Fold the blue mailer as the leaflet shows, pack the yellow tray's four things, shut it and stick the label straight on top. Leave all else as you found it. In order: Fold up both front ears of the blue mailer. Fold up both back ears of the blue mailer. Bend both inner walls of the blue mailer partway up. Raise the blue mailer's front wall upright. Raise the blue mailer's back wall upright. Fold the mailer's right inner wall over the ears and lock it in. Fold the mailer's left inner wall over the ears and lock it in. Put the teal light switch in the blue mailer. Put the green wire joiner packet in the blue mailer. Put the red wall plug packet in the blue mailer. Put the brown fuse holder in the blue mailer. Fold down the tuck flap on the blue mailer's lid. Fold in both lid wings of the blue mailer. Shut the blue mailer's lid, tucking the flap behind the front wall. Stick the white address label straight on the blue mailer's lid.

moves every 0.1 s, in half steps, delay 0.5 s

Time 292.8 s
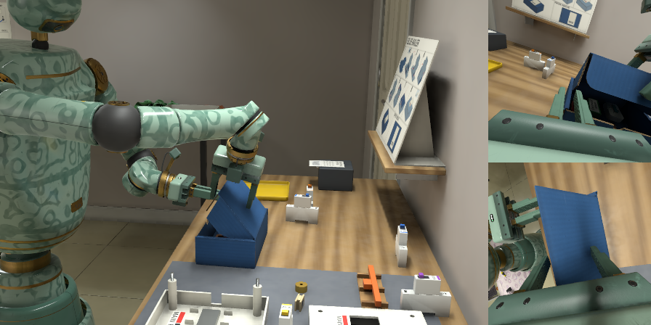C514 R493598556485593534596521484066e443542496 L486605590598518492493494400018e421602664

R494520501493500470500 L528494519504526523500
R489522501495500473500 L523494513508528519500
R485522501497500479503 L521494509512530514500
R480522502499500489500 L519496506514530513500
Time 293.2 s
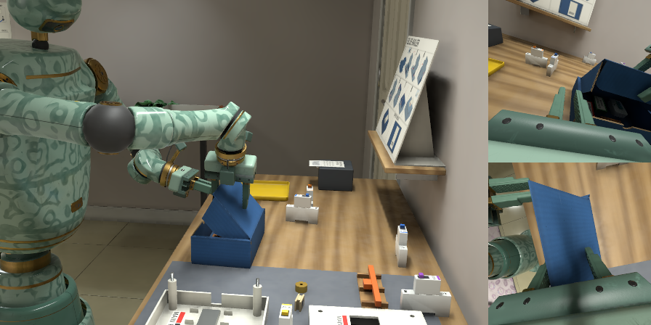C514 R493601556502595532599503484057e441541489 L487605597594528481483493402018e421596676

R479520503500500500508 L518496504515530515500
R480518504500500509500 L518494504514530513500
R480514504501500515518 L518494504514530513500
R479512503504500523500 L518494504514530513500
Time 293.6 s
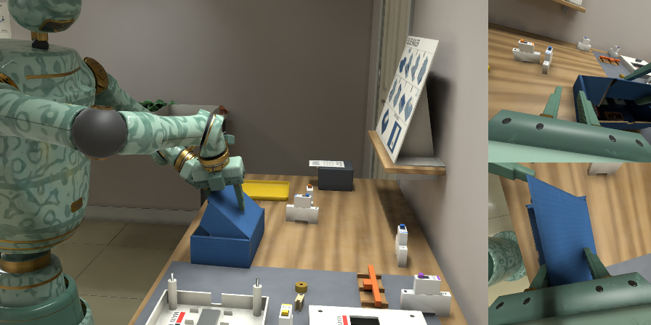C514 R492604557524593528597480484054e438542483 L493604600583543465464494407030e428582688

R482508501503500526500 L517494507514530513500
R487510500502498520500 L517494507514530513500
R494508501 L517494507516530512500
L514494504513526511500e525462491
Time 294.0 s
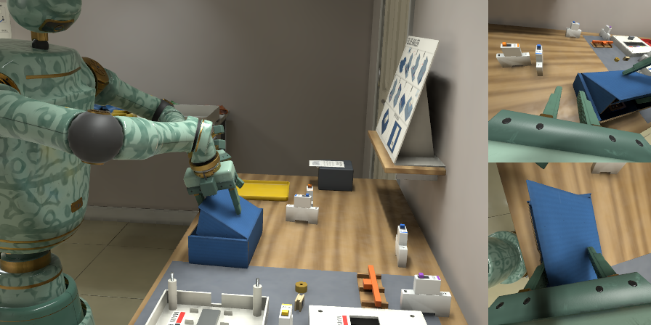C514 R488607557525593528597479484080e437544481 L497603601569555453444499417030e433569694

L510494501509518509500
L505496502505510504500
L500500500
hold
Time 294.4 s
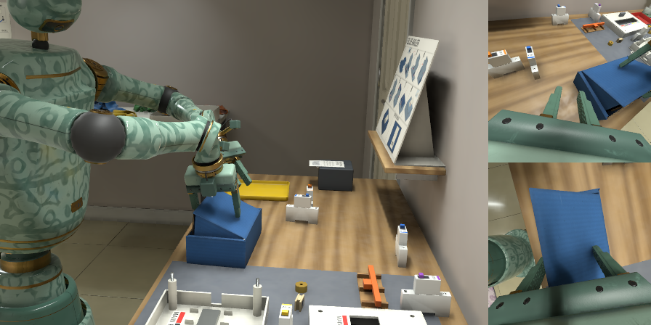C514 R486608558513595529598491485084e438544482 L502602603551566445427501432030e437558695

hold
hold
hold
R492508502502500504506
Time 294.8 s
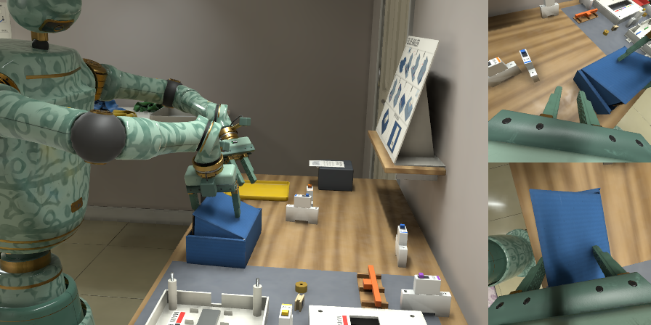C514 R485608558513595530598491485084e438544483 L503601603541572444419500441030e441552694

R486510503502500504519
R483510502499500503500
R484508504499500503506
R486512503
R489514501
R491518500
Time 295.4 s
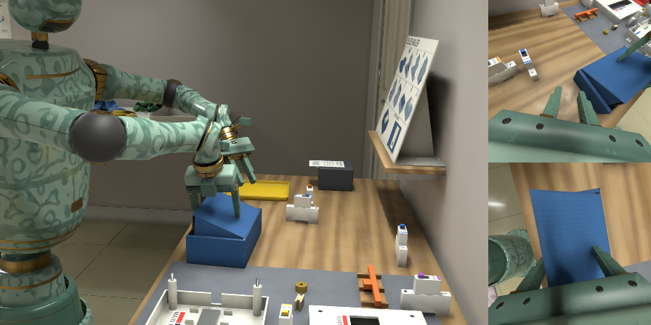C514 R485608558513595530598492485091e438544482 L503601603541572444419500441030e441552694

R493518499
R494518501
R496516500
R496512500
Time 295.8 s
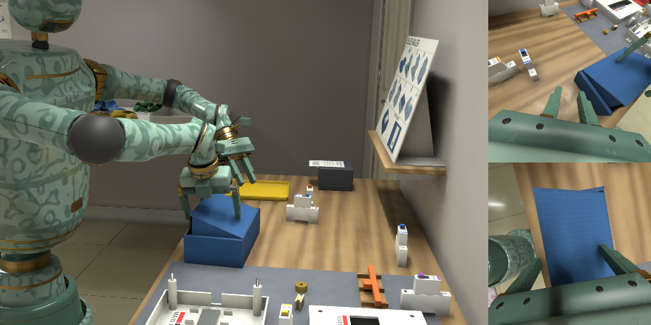C514 R483609558513595530598491484110e437545482 L503601603541572444419500441030e441552694

hold
hold
hold
R496512500
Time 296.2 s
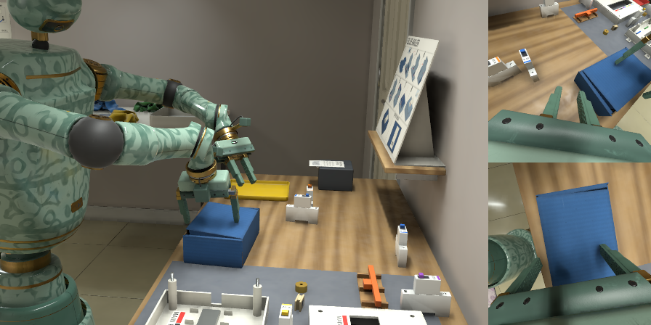C514 R482612558513595530598491485110e437546482 L503601603541572444419500441030e441553694

R496514500
R496514500
hold
hold
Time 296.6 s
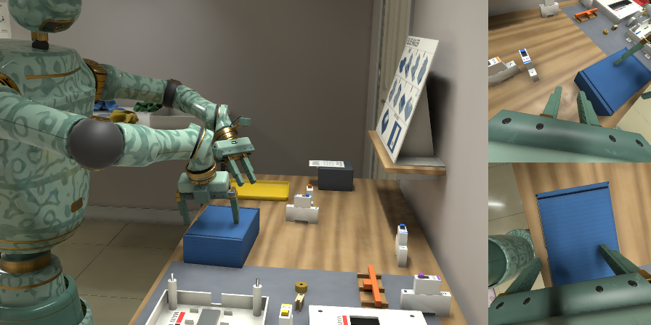C514 R482612558514594530598491485110e437547482 L503601603541572444419500441030e441553694

R496484500 L500474500
R496458497501502506460 L500450500
R499438485506506503460 L502444504504504495500
R499438469512512500460e478466460 L503454505511508492500
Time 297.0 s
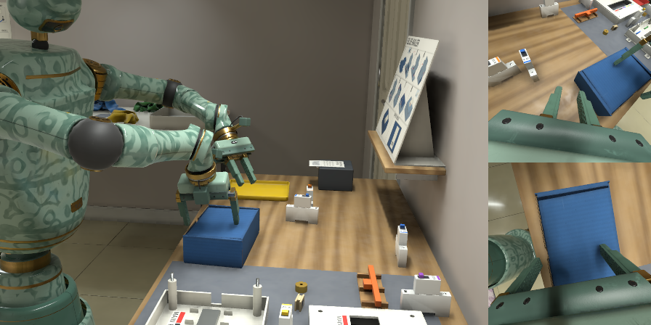C514 R482613558514594530598490484110e437547482 L503601603541572444419500441030e441552694

R504450452517518498460 L505472504517512486500
R504466441523524496460 L505490502520514482500
R503474435525526496465 L506500503521516480500
R505474434525526496500 L505500504523516479500
